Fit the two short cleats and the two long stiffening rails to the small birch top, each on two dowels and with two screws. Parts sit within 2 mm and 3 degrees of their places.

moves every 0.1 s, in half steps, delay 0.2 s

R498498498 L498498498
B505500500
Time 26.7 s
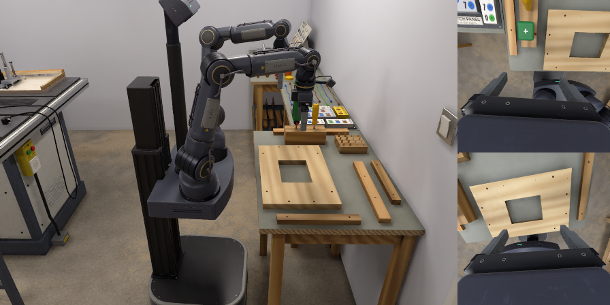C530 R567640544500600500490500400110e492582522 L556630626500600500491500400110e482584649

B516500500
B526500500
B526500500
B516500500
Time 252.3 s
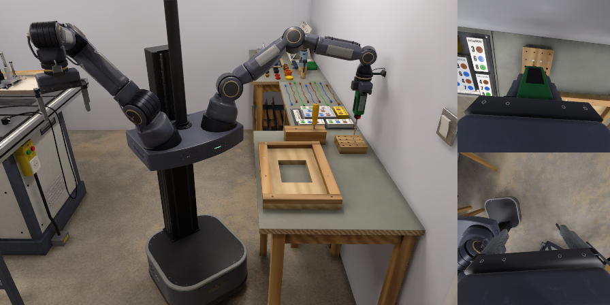C530 R378607498500600500417500445110e361567571 L645657617500600500499500400042e571586639

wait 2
L496502501
L496508502
L498510502
L498510502
L498510500
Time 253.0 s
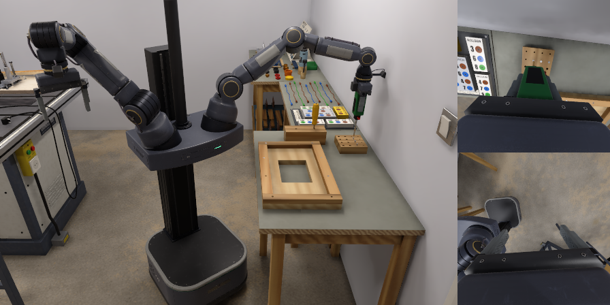C530 R378608498500600500417500445110e361567571 L644658617500600500499500400042e570586639

L496510501
L496508501
hold
hold
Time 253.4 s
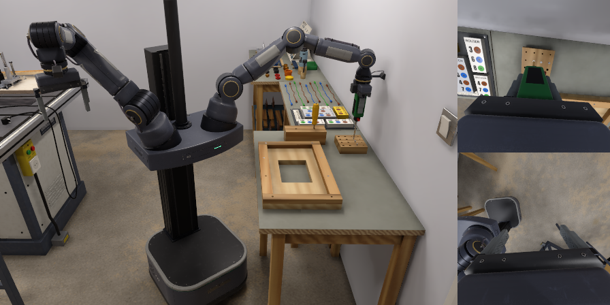C530 R378608498500600500417500445110e361567571 L644660617501600499499500400042e571586639

hold
L498496502
L498484502
L498468500
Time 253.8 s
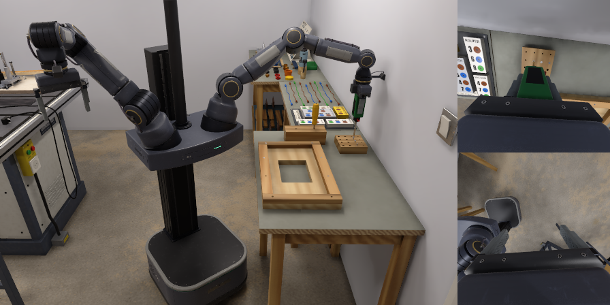C530 R378608498500600500417500445110e361567571 L644660617500600500499500400042e571587639

L498454500
L498448500
L496448497
L484460474
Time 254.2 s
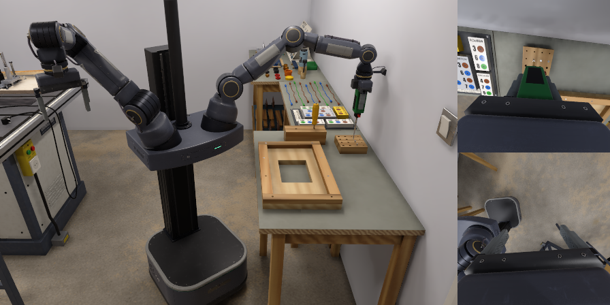C530 R378607498500600500417500445110e361567571 L644654617500600500499500400042e570585639

L473474449
L462486426e488480485
L454492411e489480481
L453494405e491482475
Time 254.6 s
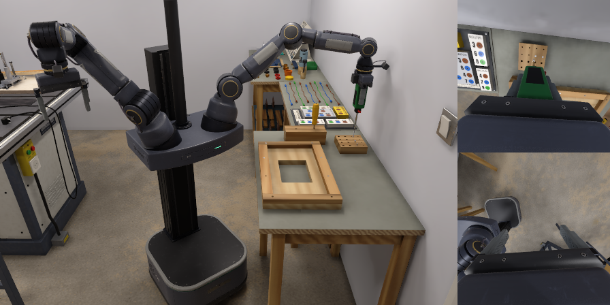C530 R378607498500600500417500445110e361567571 L641647609500600500499500400042e568581636

L451496403e494484471
L451496405e496488468
L452496407e498494466
L451496405
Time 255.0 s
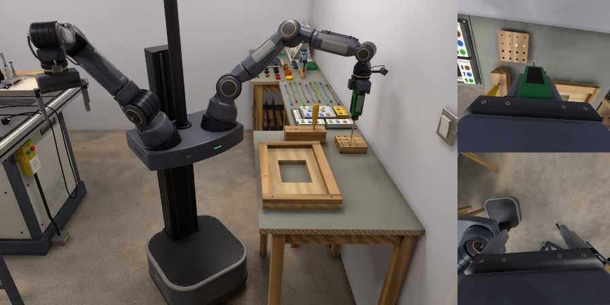C530 R378608498500600500417500445110e361567572 L631647589500600500499500400042e566577631

L451496403
L454496407
L454496407
L454496409
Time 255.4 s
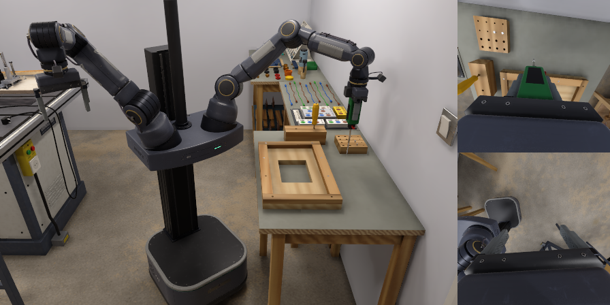C530 R378608498500600500417500445110e361568571 L621647568500600500499500400042e565576623

L454496409
L452496407e505516445
L452496407
L454496409
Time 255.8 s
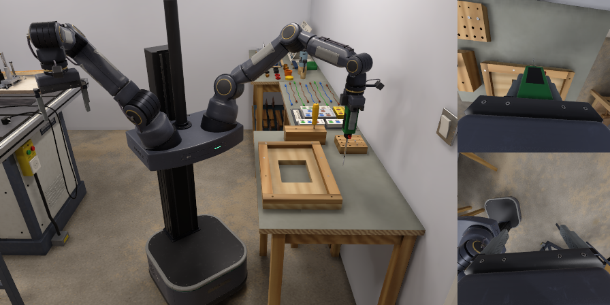C530 R378608498500600500417500445110e361568572 L611647547500600500499500400042e566578612

L453496405
L453496405
L454498409
L457496415
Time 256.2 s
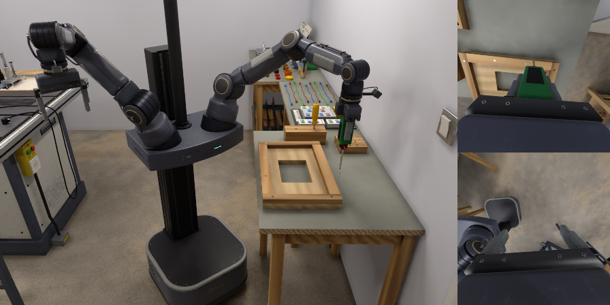C530 R378608498500600500417500445110e361567572 L603646529500600500499500400042e565582598

L460496423
L470496441
L479498462
L490496485
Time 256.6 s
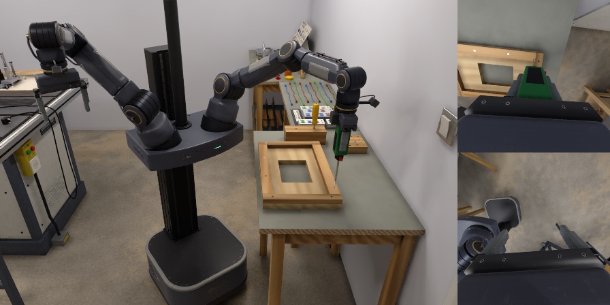C530 R378608497500600500417500445110e361567572 L592646508499600500499500400042e561588581

hold
L500496502
hold
hold
hold
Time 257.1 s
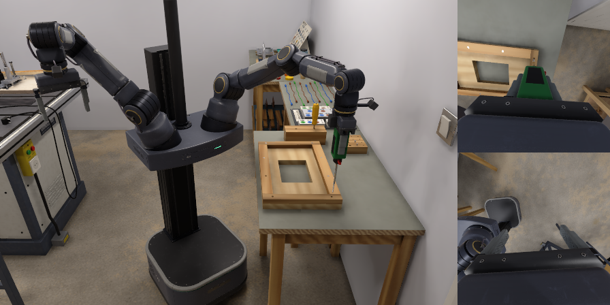C530 R378608497500600500417500445110e361567572 L591646504500600500499500400042e559590576

hold
L501496504
L501498506
hold
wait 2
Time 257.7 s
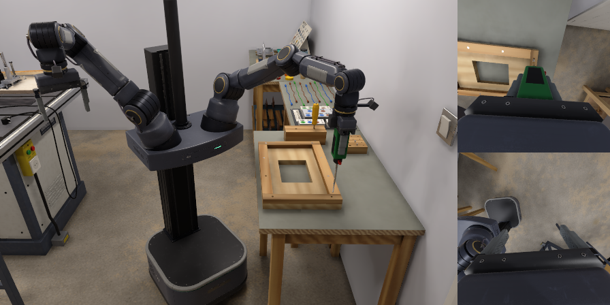C530 R378608497500600500417500445110e361567572 L591647505500600500499500400042e559590576

L496504501
L494514499
L494518501
L498516502
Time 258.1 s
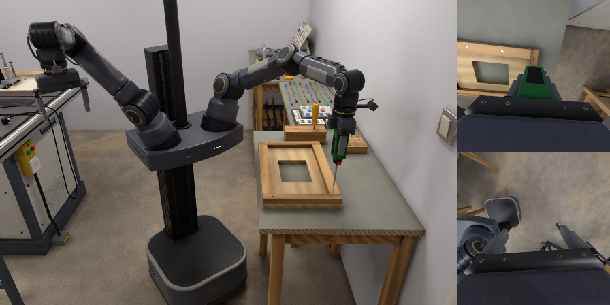C530 R378608497500600500417500445110e361567572 L590648504500600500499500400042e559590576

L501518504e510512503
L501524504
L498528502
L498528502
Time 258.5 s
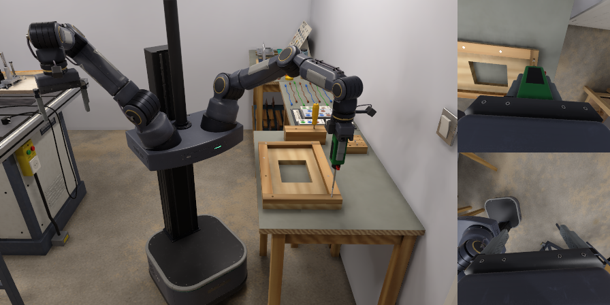C530 R378608497500600500417500445110e361567572 L590653504500600500499500400042e560592577

L498528502
L498528502
L500532502
hold
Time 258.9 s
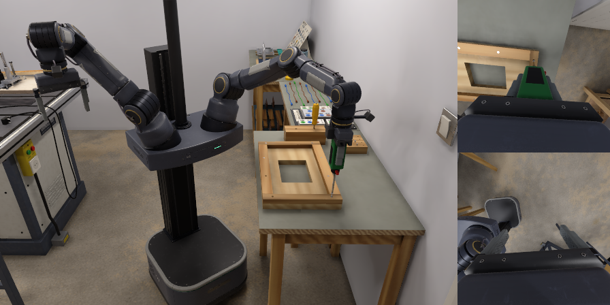C530 R378608498500600500417500445110e361567572 L590656504500600499499499400042e561593577

hold
L501534504
hold
L500534502
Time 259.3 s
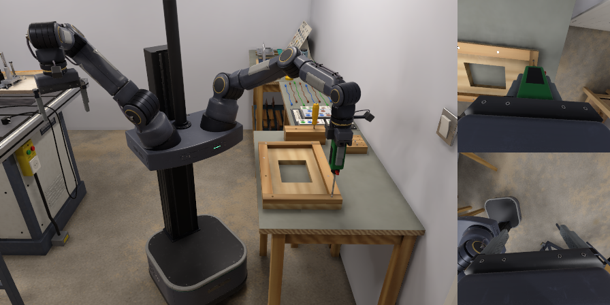C530 R378608498500600500417500445110e361567572 L590657504501600499500499400042e561593577

hold
L500534502502502502500
hold
L500534502
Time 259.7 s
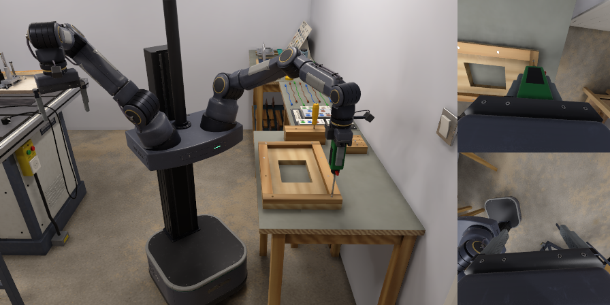C530 R378608498500600500417500445110e361567572 L590657504501600499500499400042e561593577

hold
L500534502
hold
hold
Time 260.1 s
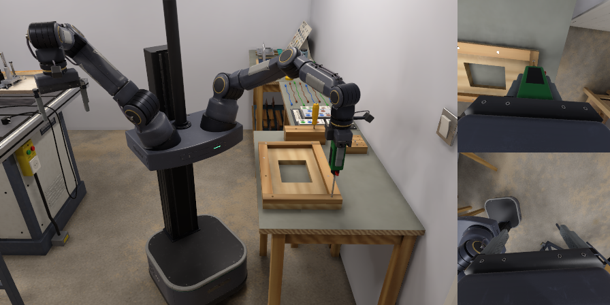C530 R378608498500600500417500445110e361567572 L590657504501600500500500400042e561593577

hold
L502532502
hold
hold
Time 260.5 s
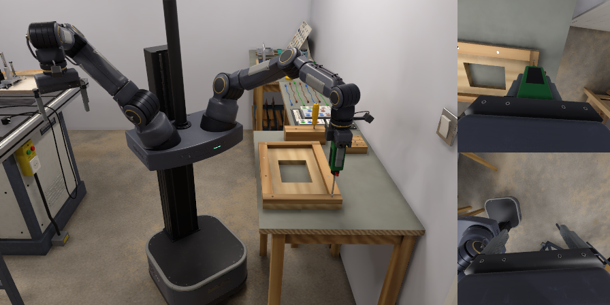C530 R378608498500600500417500445110e361567571 L590658504501600500500500400042e561593577

L501532504
L501532504
L500532502
L500532502
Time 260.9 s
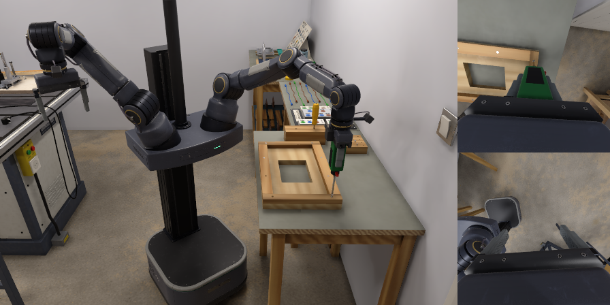C530 R378608498500600500417500445110e361567571 L590658504501600499500499400042e561594577

L500532502
hold
L500532502
L500532502
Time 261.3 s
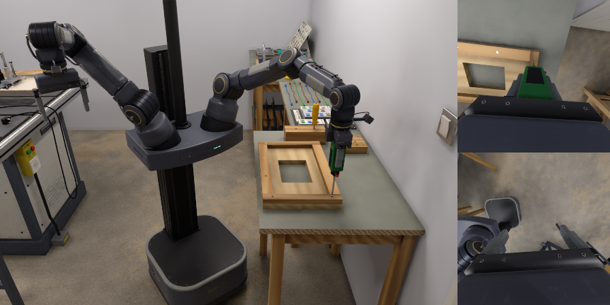C530 R378608498500600500417500445110e361567571 L590658504501600500500500400042e561594577

L500532502
L500532502
L501532504
L501534504
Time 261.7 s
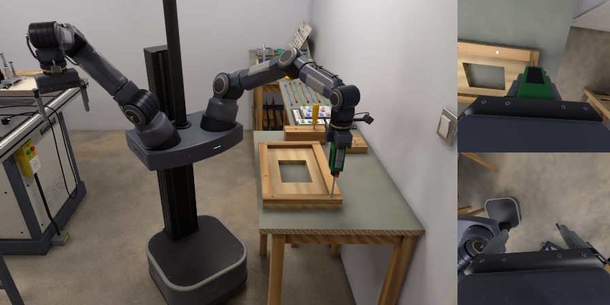C530 R378608498500600500417500445110e361567571 L590659504501600500500500400042e561594577

hold
hold
L500534502
hold
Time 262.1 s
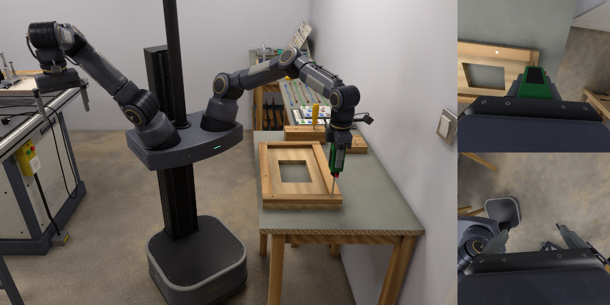C530 R378608498500600500417500445110e361567571 L590659504501600499500499400042e562594577

L500534502
hold
hold
L500534502
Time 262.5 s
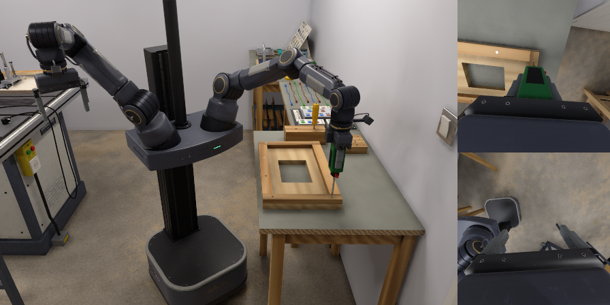C530 R378608498500600500417500445110e361567571 L590660504501600500500500400042e562594577

hold
L500534502
hold
L500534502
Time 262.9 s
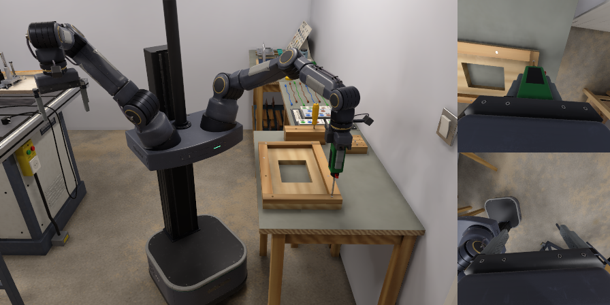C530 R378608498500600500417500445110e361567571 L590660504501600500501500400042e562594577

hold
hold
hold
hold
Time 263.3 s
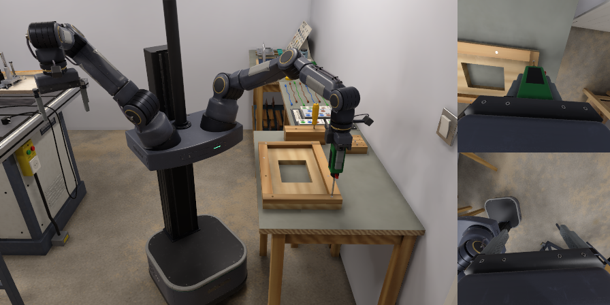C530 R378608498500600500417500445110e361567571 L590660504501600500501500400042e562594577

L501530504
L501520504
L500506502
L500486502
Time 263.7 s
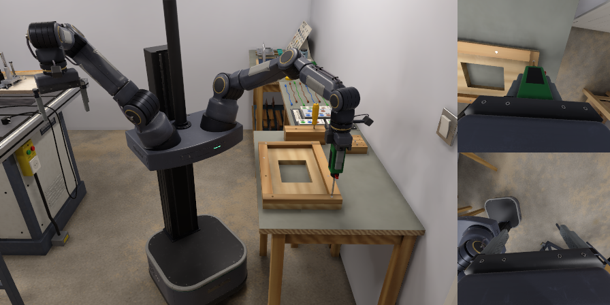C530 R378608498500600500417500445110e361567571 L590660504501600499501499400042e562594577

L501468508
L512462533
L528474559
L543488583
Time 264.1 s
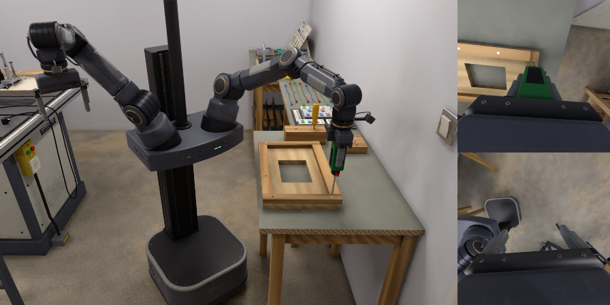C530 R378608497500600500417500445110e361568571 L590657505500600500499500400042e561593577

L549496595e528476577
L549498598
L549500598
L549498600
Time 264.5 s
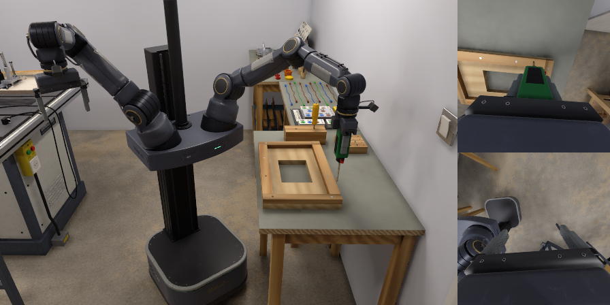C530 R378608498500600500417500445110e361568572 L600655523500600500499500400042e566587591

L549498598
L551498600
L551500600
L549500598e505496558
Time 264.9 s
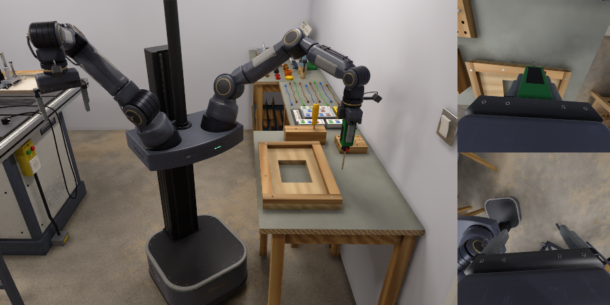C530 R378608498500600500417500445110e361568572 L610655544500600500499500400042e568582606

L549500597
L549498598
L549498598
L549498598
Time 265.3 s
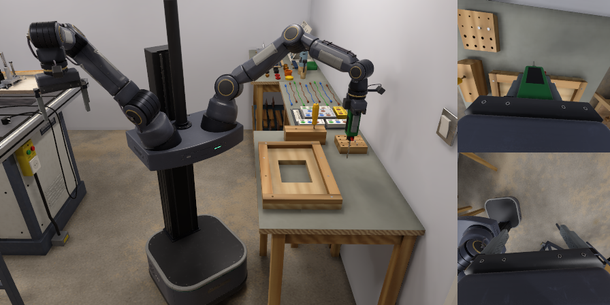C530 R378607498500600500417500445110e361567572 L622656565500600500499500400042e568580619

L549498598
L549498598
L547498597e511518535
L547500595e513524535
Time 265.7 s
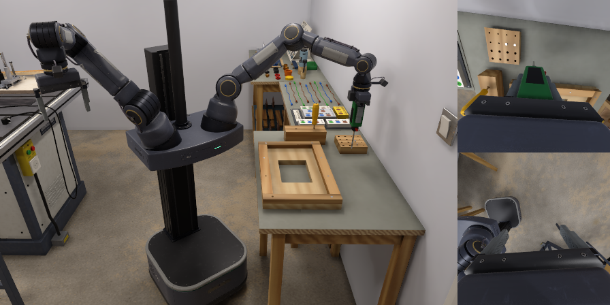C530 R378607498500600500417500445110e361567571 L632656586500600500499500400042e569581628

L542500587e512522527
L531498565
L520498544
L509498521
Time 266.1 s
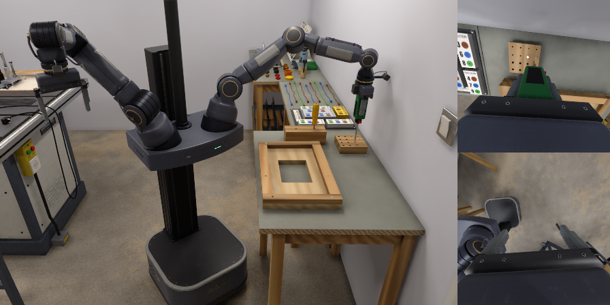C530 R378607498500600500417500445110e361568571 L642656606500600500499500400042e571585635

hold
hold
hold
L498496500
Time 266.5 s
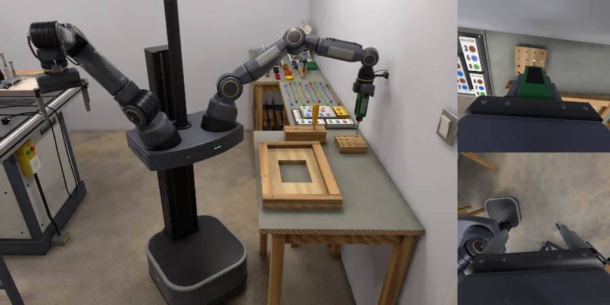C530 R378607498500600500417500445110e361568571 L644657610500600500499500400042e571587636

hold
L498496498
hold
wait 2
L496502501
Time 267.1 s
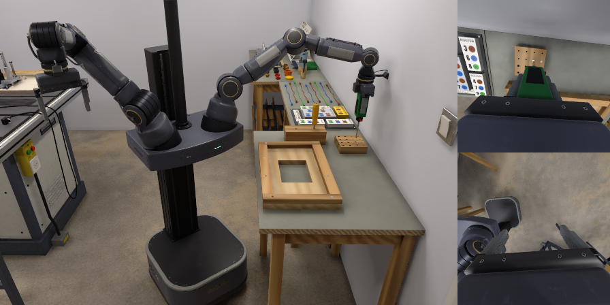C530 R378607498500600500417500445110e361568571 L644657609500600500499500400042e571587636

L496510501
L496512501
L496510502
L498508502
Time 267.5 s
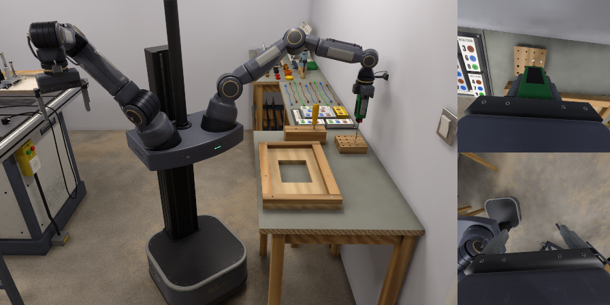C530 R378608498500600500417500445110e361568571 L644659609500600500499500400042e572587636

L498508500
L498508500
hold
hold
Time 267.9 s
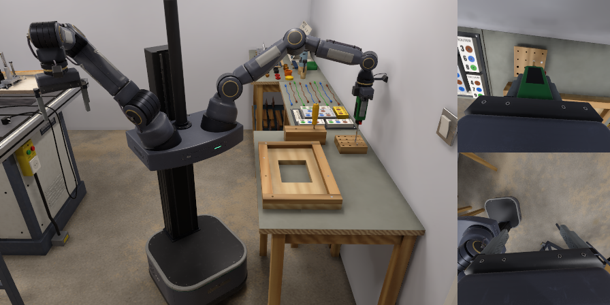C530 R378608498500600500417500445110e361568571 L644660609501600500499500400042e572587636

L498496500
L498486500
L498468500
L498454500
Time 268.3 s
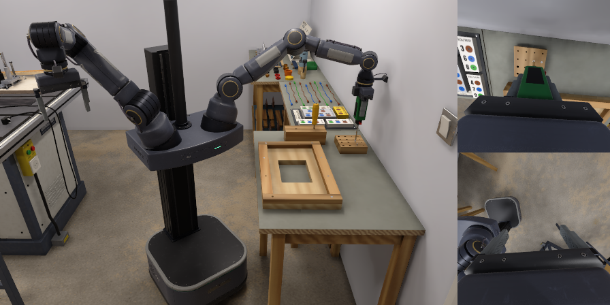C530 R378608498500600500417500445110e361568571 L644660609500600500499500400042e572587636

L498448500
L494448499
L472458486
L446472469
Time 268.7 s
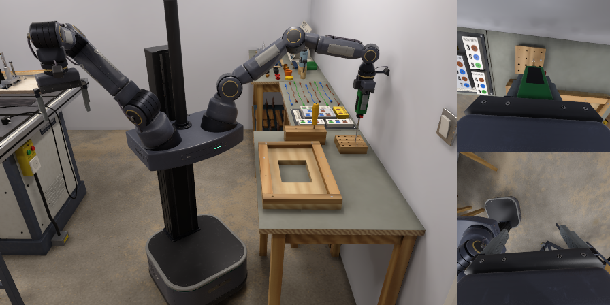C530 R378608498500600500417500445110e361568571 L644651609500600500499500400042e571585635

L423484453e459450511
L410490445
L408496445
L406496442
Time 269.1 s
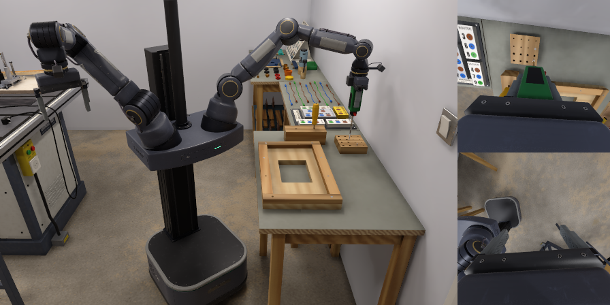C530 R378608498500600500417500445110e361567571 L632647601501600500499500400042e564577636

L406496442
L404496442
L406496444
L408496443e473478495
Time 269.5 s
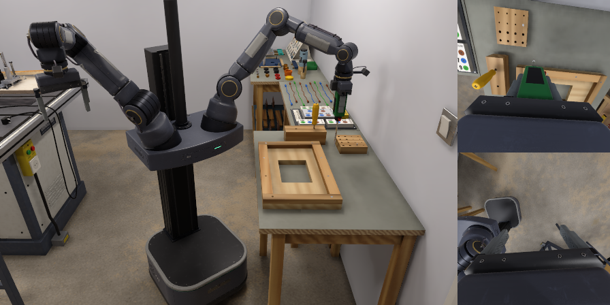C530 R378608498500600500417500445110e361567571 L612647588501600500499500400042e554567636

L406496442e479482495
L408496443e481486492
L408496443
L406496442
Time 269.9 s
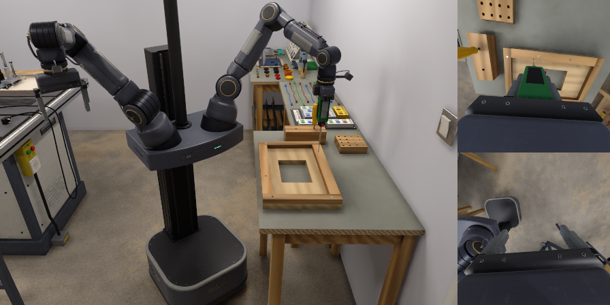C530 R378608498500600500417500445110e361567571 L594647577501600500499500400042e548561634

L406496442
L408498443
L408498443
L408496443
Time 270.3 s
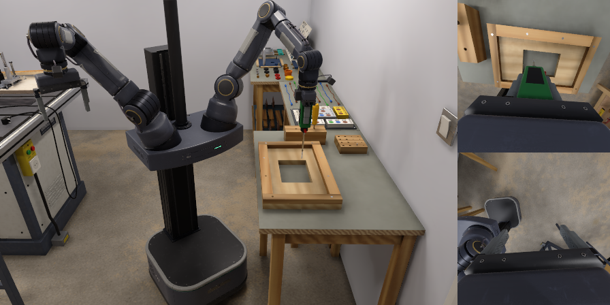C530 R378608498500600500417500445110e361567571 L571647563501600500499500400042e545559631

L408496443e515508464
L408498443e518512455
L412498445e514510450
L419496450e509510448
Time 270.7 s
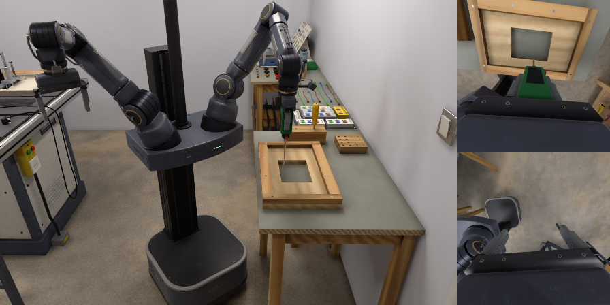C530 R378608497500600500417500445110e361567571 L551647550501600501499501400042e547560624

L437496462
L461498477
L481498490
L494496499
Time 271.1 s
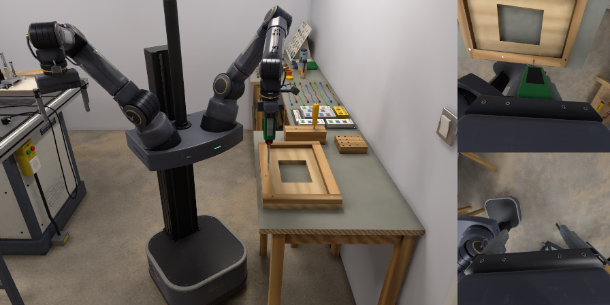C530 R378608497500600500417500445110e361567571 L536647540500600501499501400042e549562613

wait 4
L501498504
L503498506
hold
hold
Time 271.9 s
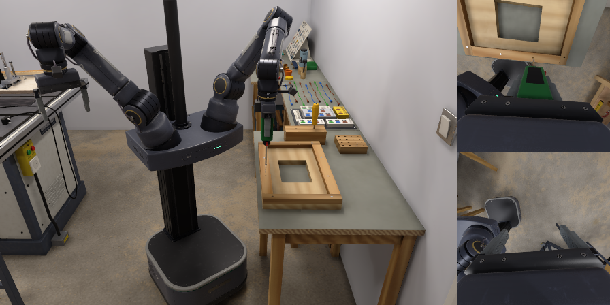C530 R378608497500600500417500445110e361567571 L534646539500600500499500400042e549562611

hold
L501506504
L501516506
L501520506
L501518504
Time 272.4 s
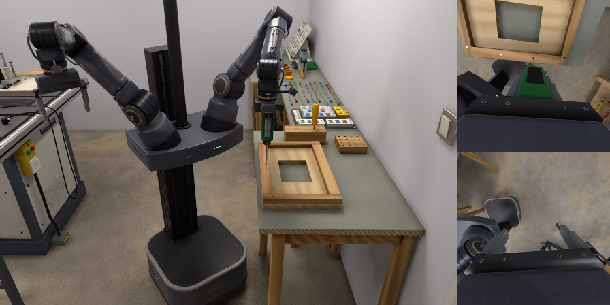C530 R378608497500600500417500445110e361567571 L535647539500600500499500400042e549563611

L500518502
L498522502
L498526502
L500526502
